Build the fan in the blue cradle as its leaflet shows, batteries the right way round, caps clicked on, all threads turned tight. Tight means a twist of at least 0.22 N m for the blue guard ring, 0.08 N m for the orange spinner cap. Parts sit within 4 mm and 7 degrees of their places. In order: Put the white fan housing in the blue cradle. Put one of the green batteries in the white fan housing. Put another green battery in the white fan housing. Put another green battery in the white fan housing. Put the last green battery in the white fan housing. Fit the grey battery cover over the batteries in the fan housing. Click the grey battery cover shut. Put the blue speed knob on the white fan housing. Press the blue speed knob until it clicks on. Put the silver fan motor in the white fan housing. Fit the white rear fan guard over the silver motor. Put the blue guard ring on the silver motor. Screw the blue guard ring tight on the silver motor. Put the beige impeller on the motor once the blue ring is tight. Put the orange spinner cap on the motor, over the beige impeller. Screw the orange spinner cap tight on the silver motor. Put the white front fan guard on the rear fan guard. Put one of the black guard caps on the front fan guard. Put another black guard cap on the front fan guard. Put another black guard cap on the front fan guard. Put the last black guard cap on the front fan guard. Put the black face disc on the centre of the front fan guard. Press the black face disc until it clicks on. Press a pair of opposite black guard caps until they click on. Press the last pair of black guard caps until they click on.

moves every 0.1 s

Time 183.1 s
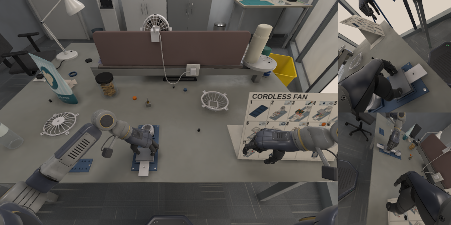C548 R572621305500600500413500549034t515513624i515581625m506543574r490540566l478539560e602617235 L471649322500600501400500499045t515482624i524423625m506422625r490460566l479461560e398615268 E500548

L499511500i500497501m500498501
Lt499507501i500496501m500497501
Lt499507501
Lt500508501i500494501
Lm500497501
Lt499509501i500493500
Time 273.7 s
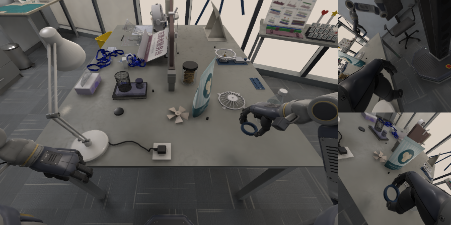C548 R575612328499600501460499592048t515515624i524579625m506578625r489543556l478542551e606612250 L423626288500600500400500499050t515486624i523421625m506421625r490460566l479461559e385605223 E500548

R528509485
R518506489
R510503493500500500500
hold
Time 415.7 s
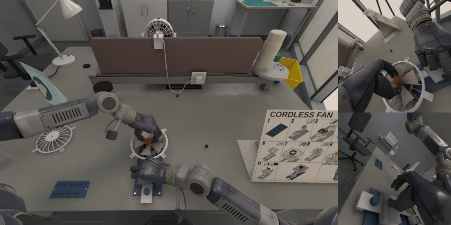C548 R472645296454586521415451517029t515525624i524569625m506569625r490540566l479539560e583630245 L476635329500600500400500495031t515476624i524431625m507430625r490460566l479461560e388568289 E500548

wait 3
L501500500
Rt502486501
hold
L500500499
hold
Lt500496500i500505500m500505500
hold
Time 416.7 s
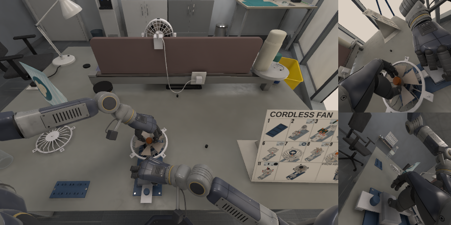C548 R472645296455586521415451518029t515525624i524569625m506569625r490540566l479539560e584630245 L476635329500600500400500495031t515476624i524431625m507430625r490460566l479461560e388568289 E500548

Lt500496500i500505500m500505500
Rt503487502 Lt500496500i500505500m500505500
hold
Li500502499m500501499
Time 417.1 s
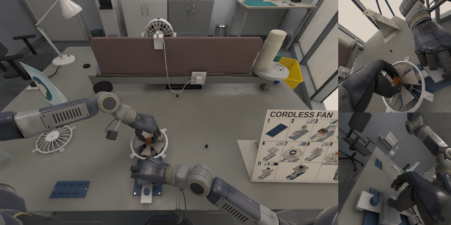C548 R472645296455586521415451518029t515525624i524569625m506569625r490540566l479539560e584630245 L476635329500600500400500495021t515472624i524436626m507437625r490460566l479461560e388568289 E500548

Lt501491497i499504498m499503498r500500498l500499498
Lt501484495i499506497m499506497r500500497l501500497
L500499499500503500500t501484495i498507498
L501499499500512500500i498509498m500507498r500500497l501499497e504504505
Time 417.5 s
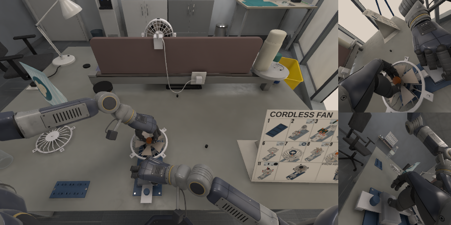C548 R472645296455586521415451518029t515525624i524569625m506569625r490540566l479539560e584630245 L476635329500600500400500497017t515469624i524437625m506437625r490460563l479461557e388569289 E500548

L501499500500522500500m500507497r500500497l501500497
L500500500500534500500e519512518
Rt502486501 L500500500500542500500r500500497l500500498
L501500500500545500500e533503528
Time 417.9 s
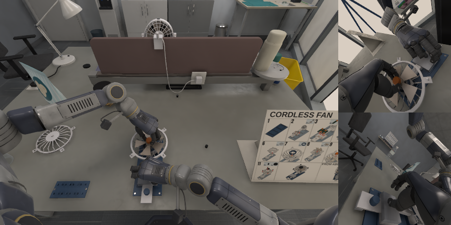C548 R472646296455586521415451518029t515525624i524569625m506569625r490540566l479539560e584630245 L476635329500600500409500542017t516470624i523437625m506438624r490460560l479461554e396573296 E500548

L501500499500546500500m500506498r500499497l500499498
L501499499501546500500e539495527
L501499500501546500500
L500499500501546501500t500486496r500499498l500499499e542492522
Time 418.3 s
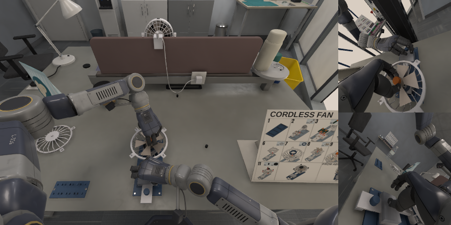C548 R472645296455586521415451518029t515525624i524569625m506569625r490540566l479539560e583630245 L476635329501600500458501591017t516470624i523437625m506438625r490459558l479460552e411572307 E500548

L501500499500543501500
L500500500500535501500
L500499500501525501500t498485496i499509497r499499499l500499499e520494507
L500499499501513501500
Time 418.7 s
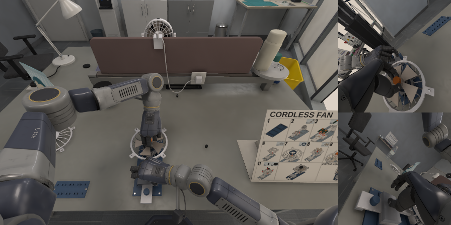C548 R471645295454586521415451518029t515525624i524569625m506569625r490540566l479539560e583630245 L476635329500600499509501600017t518470624i523437625m506439625r490458556l478459551e424570312 E500548

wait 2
Lt497490497i499506498m500503499
Lt499497499i500502499m500501499
Lt500501500i500499500m500499500
Lt500502500i500498500m500498500
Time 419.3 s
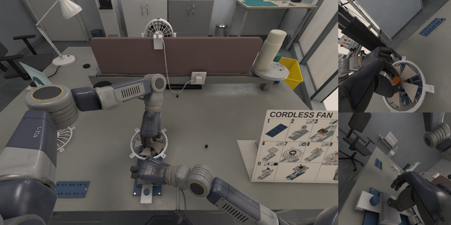C548 R471646295454586521415451517029t515525624i524569625m506569625r490540566l479539560e583630245 L477635329500600499512501599019t518471624i524436625m506438624r490458556l478458551e425569313 E500548

Lt500503500i500497500m500496500
Lt499504500i500496500m500494500r500500501l500500501
Rt502487501 Lt498505500i500496500m500494500r500502503l500501501
Lt498503500r500502506l501502505
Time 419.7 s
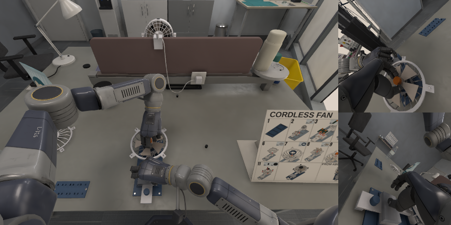C548 R471646295454586521415451517029t515525624i524569625m506569625r490540566l479539560e583630245 L477635329500600500512500599028t517475624i524432625m506432625r490458557l478458552e425569313 E500548

Lt498501500m501498501r500501504l500501503
Lr500500503l501501506
L500500500500498500500t499500500r500500502
Rt501487502 L499500500500488500500l501501504
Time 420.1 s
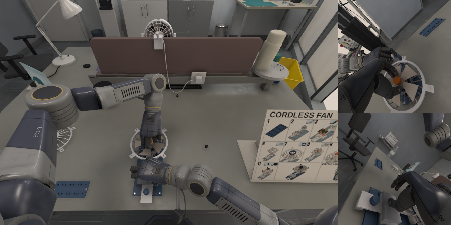C548 R471646296455586521415451517029t515525624i524569625m506569625r490540566l479539560e583630245 L477635329500600500511501599031t516476624i524430625m507430626r490460562l478460557e425569313 E500548

L499500499500476500500r500500502e482502494
L499499499500463499500r500500502
L499499499500455500500r500500502e461507482
Rt502487502 L499499499500452500500r500500502
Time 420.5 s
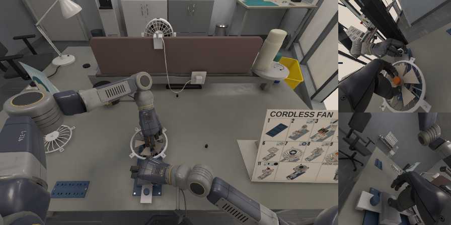C548 R471645295454586521415451517029t515525624i524569625m506569625r490540566l479539560e583630245 L476635329500600500469500595031t515476624i524430625m507430626r490460564l479461559e413571308 E500548

L500500499500451500500r500500502e459505475
L500499499500451499500
L500499499501451499500e461497470
L500500499501451500500
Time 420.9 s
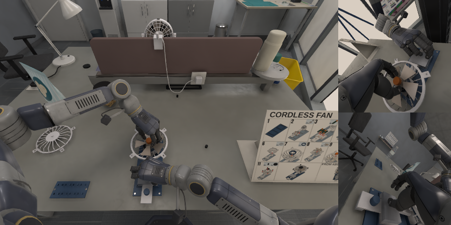C548 R472645295455586521415451517029t515525624i524569625m506569625r490540566l479539560e584630245 L476635329500600500409500541031t515476624i524430625m507430626r490460566l479461559e395572296 E500548

L499500499500452500500e472485474
L500499499500458499500
Rt502487501 L501499499501463499500e491466490
L501500499501466500500
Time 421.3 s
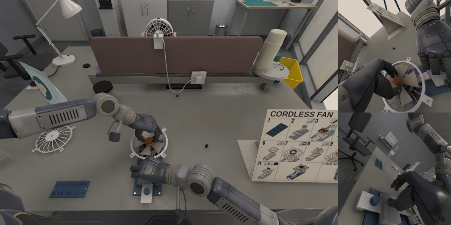C548 R472645296455587521415451518029t515525624i524569625m506569625r490540566l479539560e583630245 L476634330500600500402500478031t515476624i524430625m507430626r490460566l479461559e387562288 E500548

L500500499500471500500
L501499498500475499500e507473503
L501500498500476499500e501498501
L501500498499476500500e492526497
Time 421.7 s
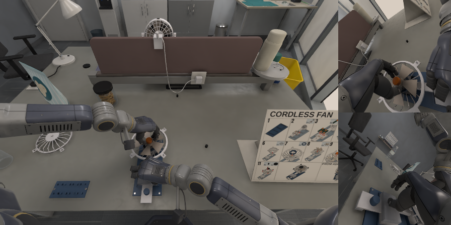C548 R471645296455586521415451518029t515525624i524569625m506569625r490540566l479539560e583630245 L476635329500600500419500442031t515476624i524430625m507430626r490460566l479461559e388551289 E500548

L500499500500475500500e492540496
L499499501501478500500
L500499501501487500500
hold
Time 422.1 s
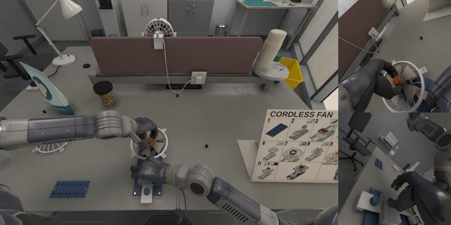C548 R472645296455587521415451518029t515525624i524569625m506569625r490540566l479539560e584630245 L476635329500600500439501421031t515476624i524430625m507430626r490460566l479461559e387564288 E500548

hold
hold
Lt500495500i500505500m500506500
hold
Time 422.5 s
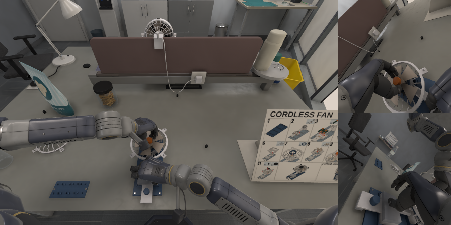C548 R472645296455586521415451518029t515525624i524569625m506569625r490540566l479539560e583630245 L476635329500600500440500420026t515474624i524433625m507433626r490460566l479461559e387564288 E500548

Li500505500m500506500
Lt500496500i500505500m500504500
Rt501487501 Lt500499499i500501499m500502499
Lt500493498i499503499m500504498r500500498l500500499
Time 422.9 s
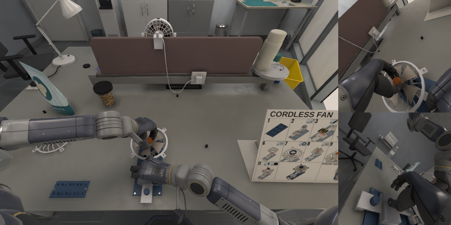C548 R472645296455586521415451518029t515525624i524569625m506569625r490540566l479539560e583630245 L476635329500600501440500420021t515472625i524437625m507437626r490460566l479461559e387564288 E500548

Lt501487496i499505498m499506497r500500497l500500497
Lt501485496m499507497l501500497
L500499499500503500500i499506498r500500497
L500500499500514500500m500508497r500500497l501499498
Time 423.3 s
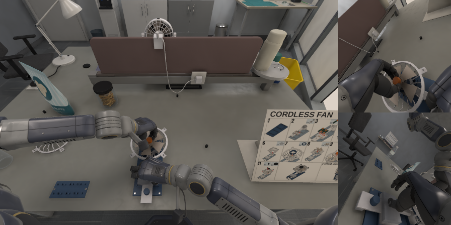C548 R472645296455587521415451518029t515525624i524569625m506569625r490540566l479539560e583630245 L476635329500600500436500423018t516470624i523437625m506437625r490460562l479461556e387563288 E500548

L500500499500523500500t500491498i499505499m500506498l500500498
Rt501488502 L500499500500526500500t500490497r500500497l500500498
L500499500500526500500t498489497l500500498
L500499500500526500500t496488497i499507498m500506498r500499497l500499498e498510499
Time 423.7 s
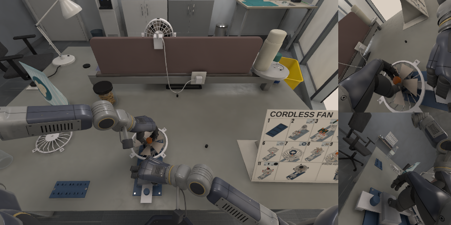C548 R472645296455586521415451518029t515525624i524569625m506569625r490540566l479539560e583630245 L476635329499600500412500453017t518470624i523436625m506438625r490460559l479460554e387554288 E500548

L500499500500528500500l500499498
L500499499500532500500i499508498r500499498l500499498
L501499499500536499500t495486495i499509497m500506497r500499498
L501499499500541499500t493486495l500499499
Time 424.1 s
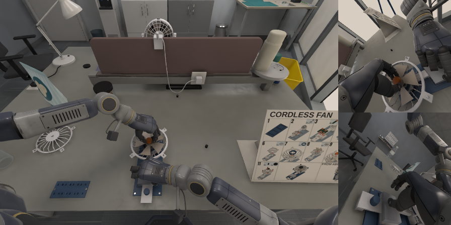C548 R472646296455587521415451518029t515525624i524569625m506569625r490540566l479539560e584630245 L476635329500600500400500500016t520469624i523437625m505439625r490459557l478459552e388568289 E500548

L501499500501546500500r500499499e525518524
L501500499500550500500r499498499
L501499499500550500500m501503499e537501532
L501499498500550500500i499512497m501502500
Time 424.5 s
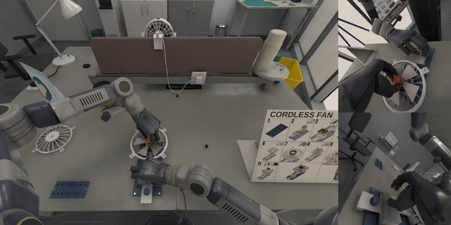C548 R472645295455587521415451518029t515525624i524569625m506569625r490540566l479539560e583630245 L477635330501600500425501566013t513467623i523436625m506444623r490457556l478458551e400573300 E500548

L500499498501550501500e542493528
L499500498501550501500t502489497m500503499
L497500499501549501500t504490498i499511497m500504499e541491520
L496500499500542502500t506492498i499508498
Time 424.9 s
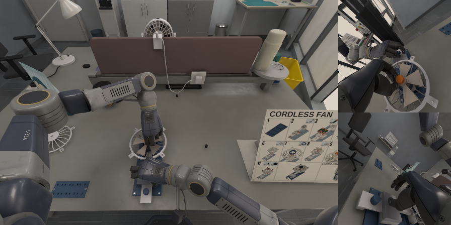C548 R471645295454586521415451518027t515527624i524569625m506569625r490540566l479539560e583630245 L477634329502600499489501599001t511459621i523440625m506446622r489457556l478458551e417571310 E500548

Rt501485501 L495501501501532502500t505495499m500501500
L494501502501519501500t504500501i500503499m500499501
Rt501484501 Lt502503501i500502499m500498501
Rt501483502 Lt502505502i501501500m500497502r500500501
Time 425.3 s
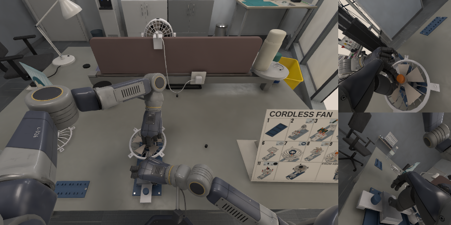C548 R471645296454586521415450517027t515527623i524569625m506569625r490540566l479539560e583630246 L477634329502600498513501599002t514460622i523440625m506445623r489457556l478458551e424570313 E500548

Lt501506502m500497501r500501502l501501501
Rt501482502 Lt501506502i501501500m500497501r500501503l501501503
Lt501505501i501500500m500497501l500500501
Lt502506501i500497500m500493501l500500503
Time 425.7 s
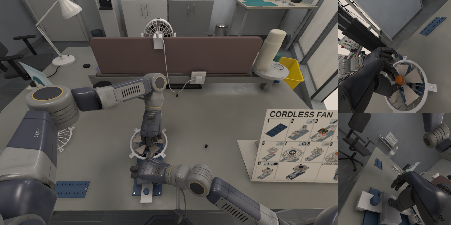C548 R471645296454586521415451518029t514525624i524569625m506569625r490540566l479539560e583630245 L477635329501600499513501599013t512468624i524437626m506441625r490458559l478459553e424570313 E500548

Lt503510501i500491500m500487501r501503504l500501503
Lt503511500i500490499m500486500r501503505
L498500500501500501500t502509500
Li500496500r500500502l500500502
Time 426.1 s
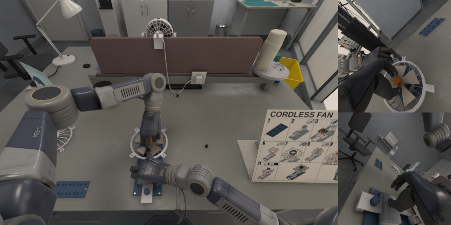C548 R472645295454586521415451518030t514524624i524569625m506569625r490540566l479539560e583630245 L477635329500600499513501599035t515478624i524428625m506428625r491461563l478460556e424570313 E500548

Lt500502500m500499500r500500502
hold
Lr500499502l501501502
Ll501501502
Rt502486501
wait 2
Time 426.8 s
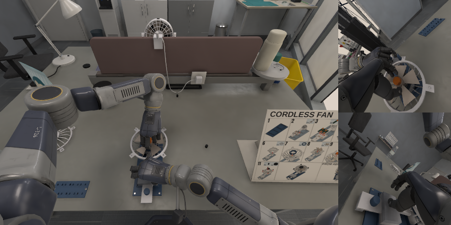C548 R471645295454586521415451518030t514524624i524569625m506569625r490540566l479539560e583630245 L476635329500600500513500599039t515480624i524427626m506427625r491460566l479461559e424569313 E500548

R501505499 L500493499500497500500
R501502499t502486502 L500487499500492500500
R501499499 L500486499500482500500e488494497
R500495499t501488501 L500489499500474500500e480496493
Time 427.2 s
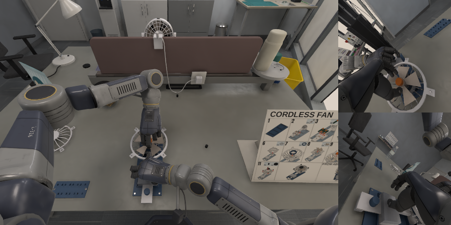C548 R472645295455587521415451518033t515521625i524569625m506569625r490540566l479539560e583630245 L477631329500600500499500600039t515480624i524427626m506427625r491460566l479461559e421568312 E500548

R500490499t501491501 L499491500500473500500e480499493
R503483499t500496500 L500493499500477499500e482501493
R516475497t499507500 L500495499500484499500
R531470494t499511499e526485498 L500497499500490500500
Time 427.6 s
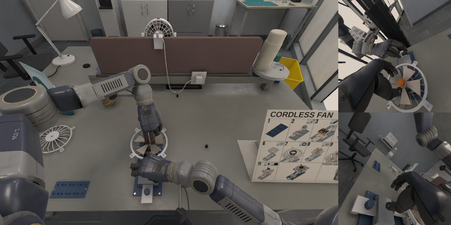C548 R475638295455587521414451517040t516514626i524569625m506569625r490540566l479539560e584630245 L477628329500600500465501594039t515480624i524427626m506427625r491460566l479461559e413568308 E500548

R538468493t499510499e533481495 L501498499500495500500
R539468493t500506499e533479494
R538468494e532477492
R537469494e529476489
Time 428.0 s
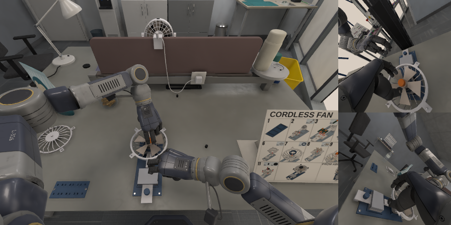C548 R489625293455587521414451517031t515523625i524569625m506569625r490540566l479539560e598621242 L476627329500600500461501592039t515480624i524427626m506427625r491460566l479461559e412568308 E500548

R532472494e524478488
R525478495e518483489
R518485496
R511490498
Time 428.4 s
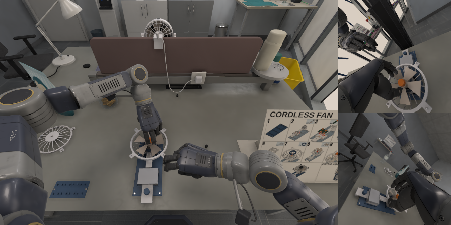C548 R503614291455587521414451517030t515524624i524569625m506569625r490540566l479539560e606612237 L476627329500600500461501592039t515480624i524427626m506427625r491460566l479461559e412568308 E500548

R505495499
hold
R500500499
hold
R497502499 L500500499500497500500t500496500i500504500m500503500
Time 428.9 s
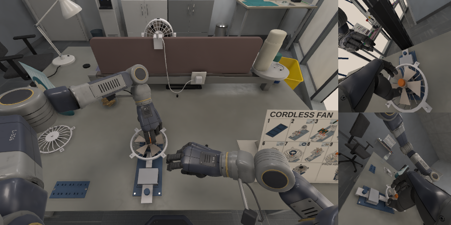C548 R504613291455587521414451517030t515524624i524569625m506569625r490540566l479539560e607612236 L476627329500600500461501592039t515480624i524427626m506427625r491460566l479461559e412568308 E500548

R484513501 L500501499500480500500i500503500m500502500
R470525504 L499502499500462500500t500497500i500503500m500503500e468505481
R463530504 L498502499500454500500t500496499i499503499m500502499
R462531503e471526513 L498502499500452500500t501490498i499506499m500505499r499500497l500500498e462499472
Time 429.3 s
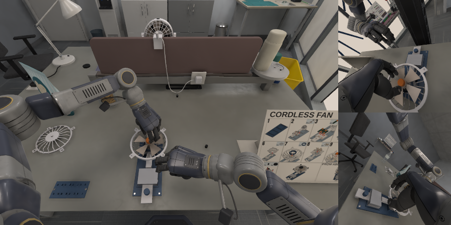C548 R495620292455587521414451517030t515524624i524569625m506569625r490540566l479539560e600618242 L476628329500600500430500571032t515477624i524430626m506429625r491460566l479461559e401570301 E500548

R463531504e469525509 L499502498500452500500t500500501i499500500m500501500r499500500l500500501
R464530504e468522507 L500502498501452500500t500503501i500498501m500499501l500500501
R465529504e469519504 L501502499501453499500l500500501
R467528504e470517502 L500502499501456499500i501499500
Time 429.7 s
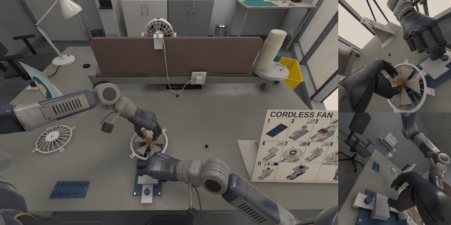C548 R480634294455587521414452517030t515524624i524569625m506569625r490540566l479539560e587628245 L476629329499600500400499507029t515475625i523431626m506431625r490460566l479461560e388564289 E500548

R478521502e481510501 L500502499500463499500e495460491
R492512501e495502500 L501501498500470500500
R501508500e503498500 L501501498500474500500e507468502
R503507500e504498501 L501501498500475500500e502493500
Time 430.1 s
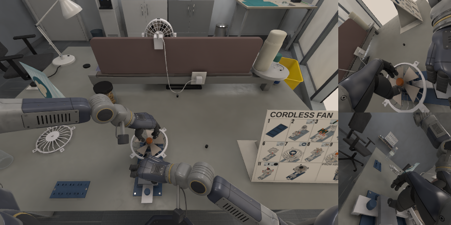C548 R472642295455587521414452517030t515524624i524569625m506569625r490540566l479539560e583630245 L476630329499600500410499456031t515476625i524431625m506430625r490460566l478461560e389548288 E500548

R501506500e503499501 L500503498500474500500e495519499
R499505499500499500500e502499501 L500503499500472500500e492541499
R500505499e502499501 L500504501501475500500
R501505500 L500508501501486500500
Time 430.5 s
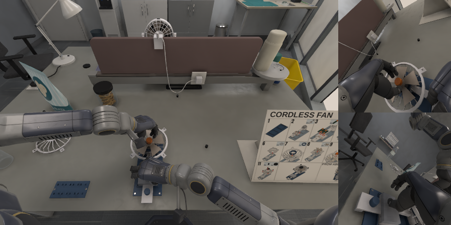C548 R472645295455587521414452517030t515524624i524569625m506569625r490540566l479539560e584630246 L476632329500600500437500423031t515476625i524431625m506430625r490460566l478461560e387560288 E500548

R501505499 L501510500
R501505499 L501507499
R500506499
hold
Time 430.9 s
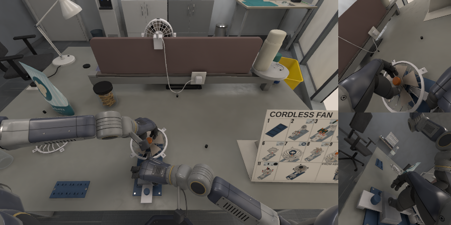C548 R472646295455587521414451517027t515527624i524569625m506569625r490540566l479539560e584629246 L476635329500600500439500420031t515476625i524431625m506430625r490460566l478461560e387563288 E500548

R499505500500500500500
Rt500495501
hold
Rt500493502 Lt500494500i500505500m500505500
hold
